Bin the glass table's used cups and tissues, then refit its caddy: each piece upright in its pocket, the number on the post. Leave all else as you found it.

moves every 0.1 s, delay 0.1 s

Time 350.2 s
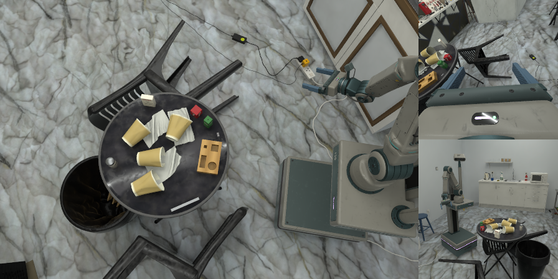C571 R616784414427544552565521573110e660674358

hold
B501500498
B502500492
B504500484
B506500474
B509500465
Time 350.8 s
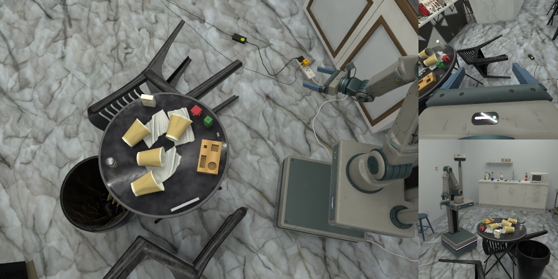C571 R617784416428544554567521572110e660674359

B511500457
R501500501 B513499450
B514499444
B516499438
B517499433
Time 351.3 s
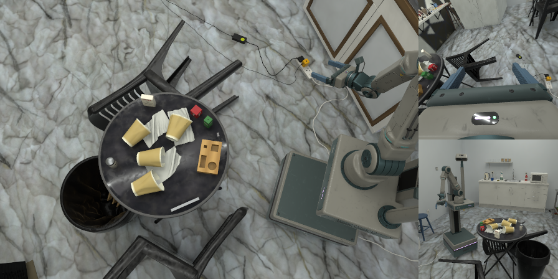C571 R630784427438544565577521560110e663674363

R500500500 B519499426
B520498421
B522498417
B522498414
B523498413
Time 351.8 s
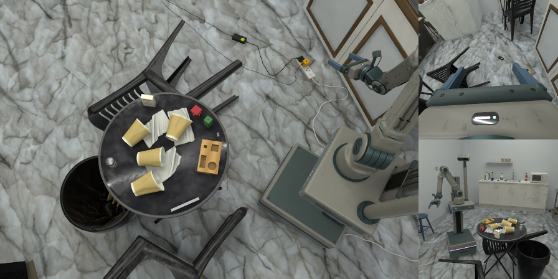C571 R653784439457544579590521537110e668674368

B523498410
R501500500 B523498410
B523498410
B523498411
B523498413
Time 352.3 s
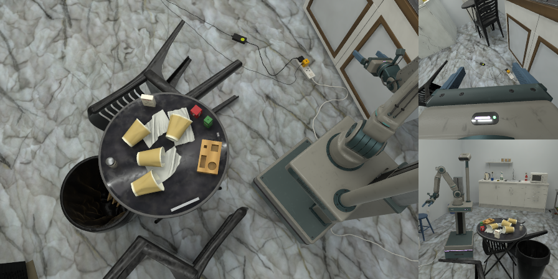C571 R684784444484544588597521507110e675674373

B522498415
B521498419
B520498423
B518498428
R499500500 B517498434
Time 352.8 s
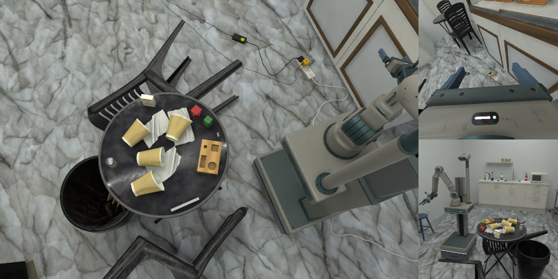C571 R711784441510544589595521479110e683674375

B516498440
B514498446
B512499453
R500500500 B510499461
B508499469
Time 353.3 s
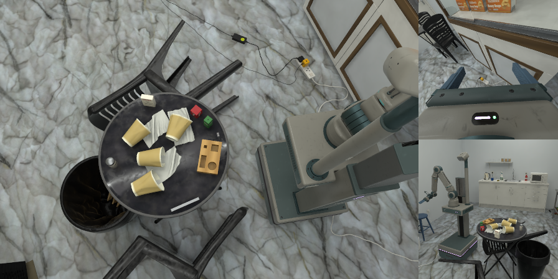C571 R729784435527544586589521461110e689674375

B506499476
R500499500 B504499484
R499499501
R499500501 B501499500
B502499507
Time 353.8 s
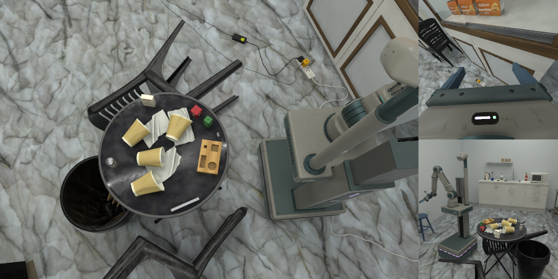C571 R734784433532544584587521455110e691674375

B505499514
B507499523
B509499530
B511499537
R499500500 B513500542
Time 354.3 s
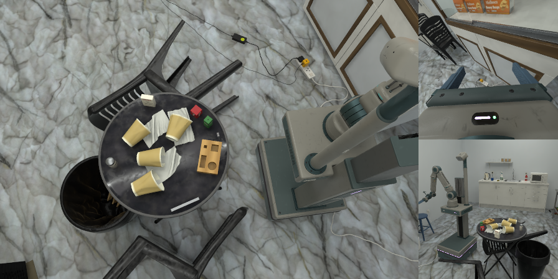C571 R728784440527544586589521461110e689674380

R499500501 B515500549
B517500556
B519500561
B520501568
B522501574
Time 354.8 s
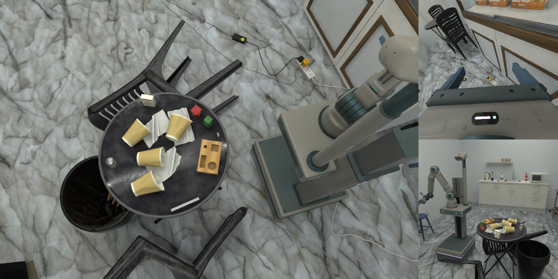C571 R711784460513544589595521475110e682674393

R499500500 B523501580
B525502583
B526502589
B528502591
B529503594
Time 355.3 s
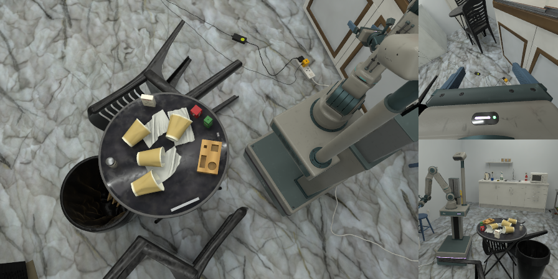C571 R677784483490544589598521500110e667674411

B529503597
B530503600
R499499500 B530504598
B531504600
R499500500 B531504600
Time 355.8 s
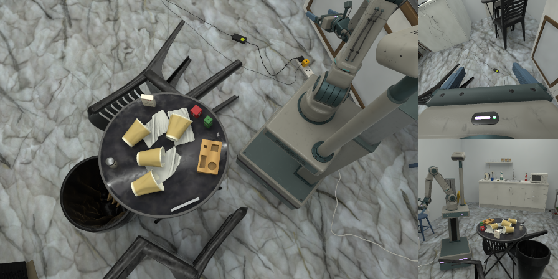C571 R629784499463544582593521531110e643674428

B531504597
B531504596
B531504595
B531504593
B530504590
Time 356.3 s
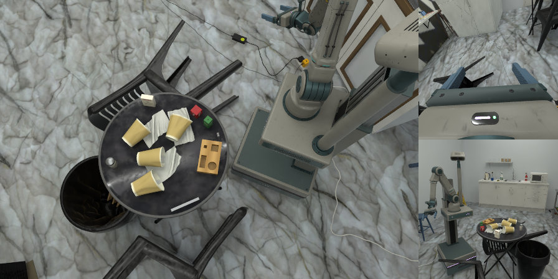C571 R576784499438544565578521559110e612674436

B529504586
B528504583
B527503579
B526503576
B525503572
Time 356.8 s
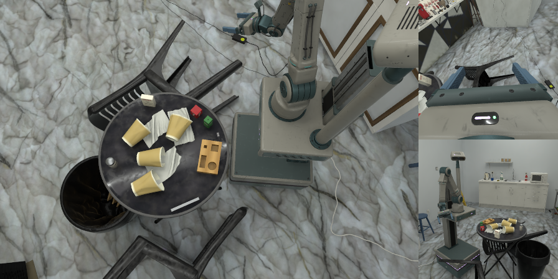C571 R530784484422544544556521580110e583674434

B523503570
B521503564
R501500501 B520503559
B519503555
B517502550
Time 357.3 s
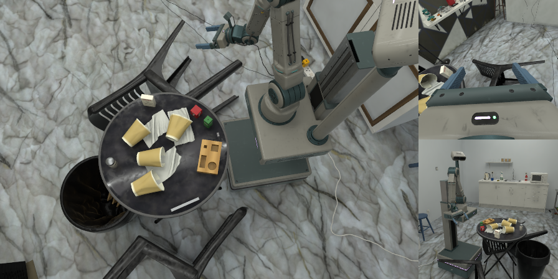C571 R498784463413544524536521591110e561674427

B515502544
R501499500 B512502538
B511502534
B509502527
B507502522
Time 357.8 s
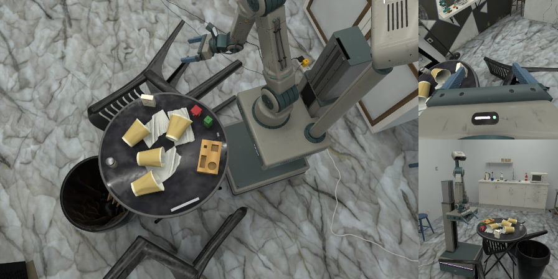C571 R481784446411544511522521595110e548674419

B504502515
R501500501 B502502510
R501500501
hold
hold
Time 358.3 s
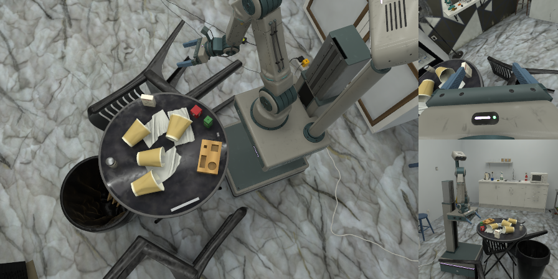C571 R478784442411544508519521596110e544674417

hold
B500500500
R499501498500499500500
R498504492499497499500
R495508483497493497500
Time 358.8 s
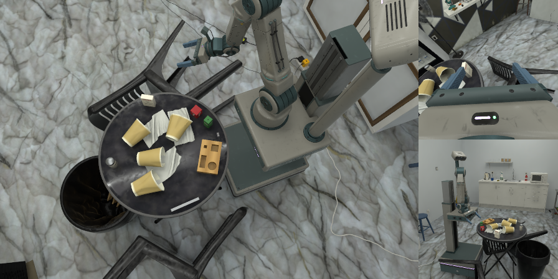C571 R478784442411544507518521596110e544674417

R493512473496488496500e497504506
R492516463495483495500e496506510
R492519455494480493500e494508513
R494520448494476492500e493509513
R498521444495473492500e492511515
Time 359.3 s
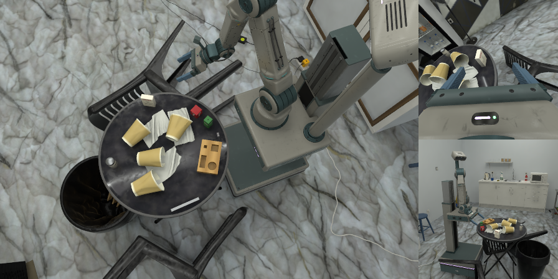C571 R474791425417552481495528596110e542676420

R503521443496471492500e492513517
R507520443498469492500e492513518
R509518447500469493500e493514518
R510516452503469496500e493515518
R509514459505470498500e494516519
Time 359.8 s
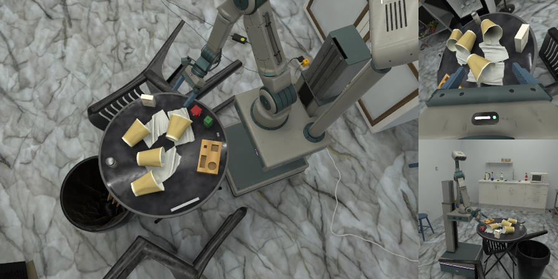C571 R477801397445560442453535581110e538683429

R507512466506471501500e495516519
R503509474508474503500e496516518
R499507480509476506500e497515516
R494504485509480508500e497514515
R489502489508483510500e498514513
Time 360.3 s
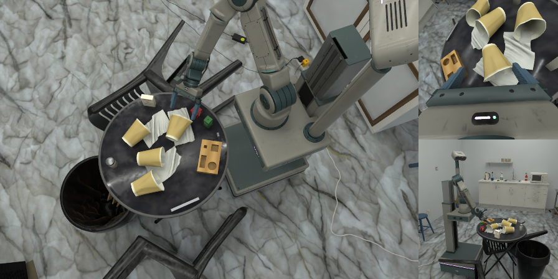C571 R479807383472567431419523555110e536691438

R487500491507486510500e499512512
R486498494507489510500e500511510
R487497495505492509500e500508509
R489497497504494507500e500506506
R493498498502497504500e500505504
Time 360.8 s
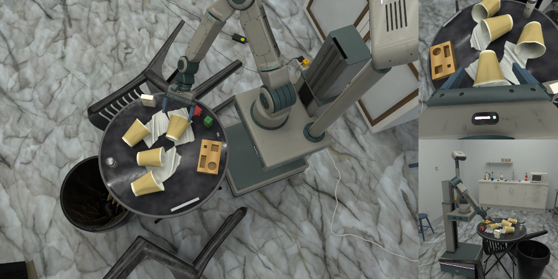C571 R472806379475570433408503538110e535696443

R497499499501499502500
hold
R500500500
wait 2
R501508498
R502517496
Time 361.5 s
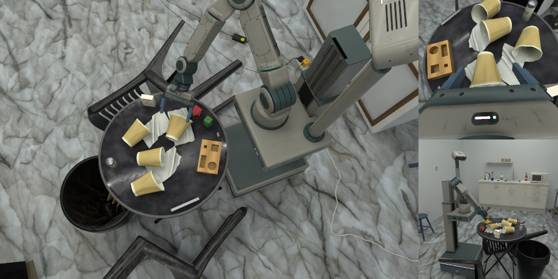C571 R471806379474571434407500536110e535697444

R503529493500499499500
R503537491
R501539490
R500535491
R499526492
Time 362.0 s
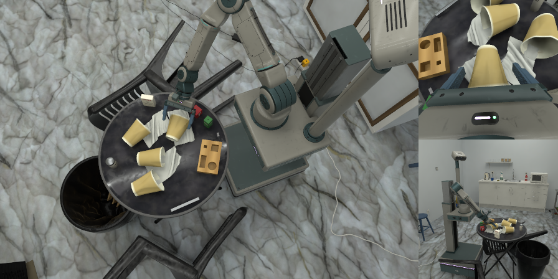C571 R472820375476571433406501535110e527711450

R498519493
R499510496
hold
R500500500
R500500500500500500497
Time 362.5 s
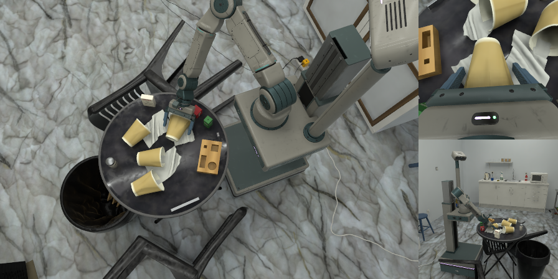C571 R471829372476571434406501535110e523720453

R500500500
R500499500500500500497
R500499500500500500497
R500500500500500500497
R500500500500500500497
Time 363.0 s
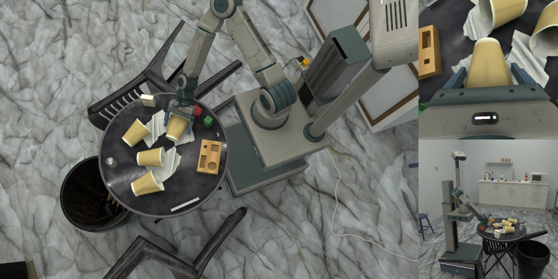C571 R471829372476571434406501535104e523719453

R500500500500500500497
R500500500500500500497
R500500500500500500497
R500500500500500500497
R500500500500500500497
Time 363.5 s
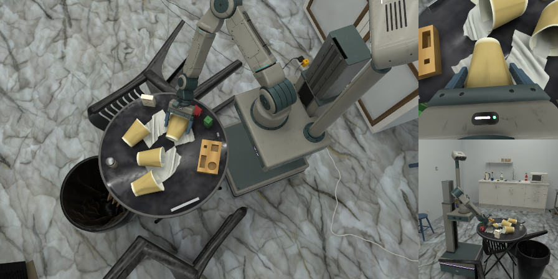C571 R471829372476571434406501535097e523720453

R500500500500500500497
R500500500500500500497
R500500500500500500497
hold
R500500500500500500497
R500500500500500500497
R500500500500500500497
R500500500500500500497
R500500500500500500497
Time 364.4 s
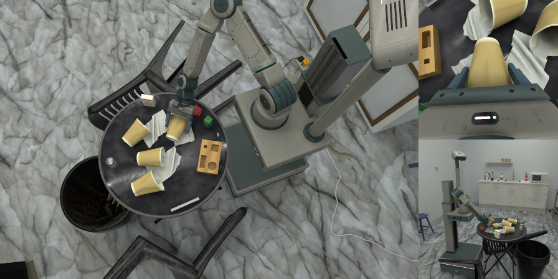C571 R471829372476571434406501535089e523720453

R500500500500500500497
R500500500500500500497
R500500500500500500497
R500500500500500500497
R500500500500500500497
R500500500500500500497
R500494500500500500497
R499484499500500500497
R496471496500501500497
R489460491499504501497
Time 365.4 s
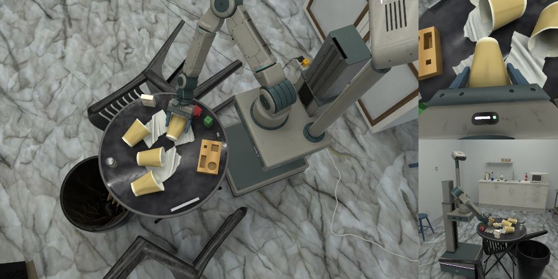C571 R471826372476571434406501535084e523717452

R482453486499506501497
R477452482499507501497
R471458476498508502497
R465468472498509502497
R460479469498509502497
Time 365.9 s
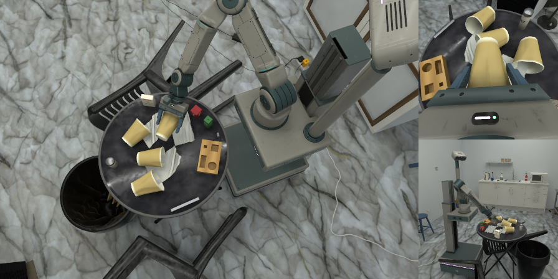C571 R462805365468569436410500544082e526701442

R456488465498509502497
R456495464498509502497
R456498465498509501497
R456498465498509501497
R455499465498509502497
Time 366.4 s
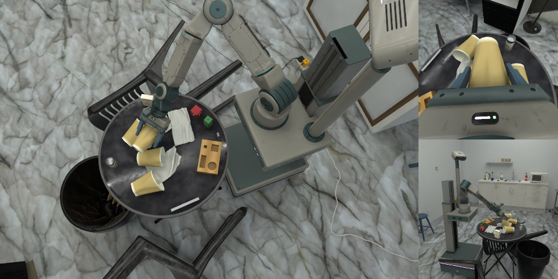C571 R440799348456567439418499558080e513704433

R455499466499509502497
R456499466499508502497
R456498465499508502497e472512464
R456499466498509502497e473513462
R455500466498509502497e475514459
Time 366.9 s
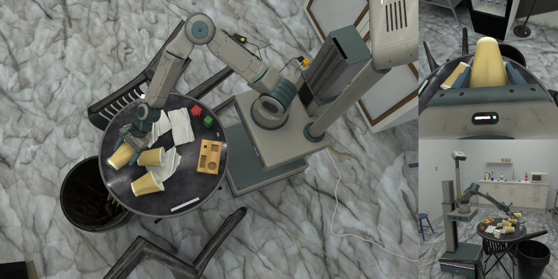C571 R418798330446564445427499569079e497712418

R456502465498509502500e476517458
R456507466499509501497e477522457
R457512467499510502500e477528458
R458519469499510502497e478536459
R460525471499510502500
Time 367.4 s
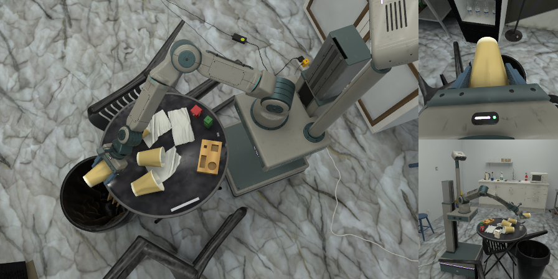C571 R396800313437561452439499579078e485720395

R463533474499510502497
R466539477499510502500
R470544480498509502497
R474546483498509502500
R479542487499508502500
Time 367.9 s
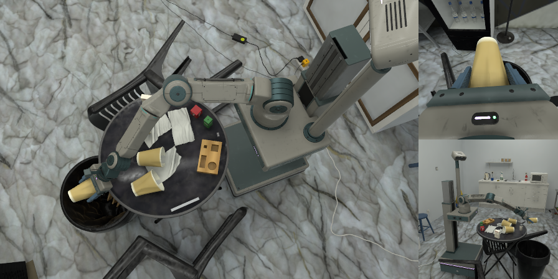C571 R378815299428558462453500588077e478743375

R485533491500506501497
R491520495500503501533
R496510499
hold
hold
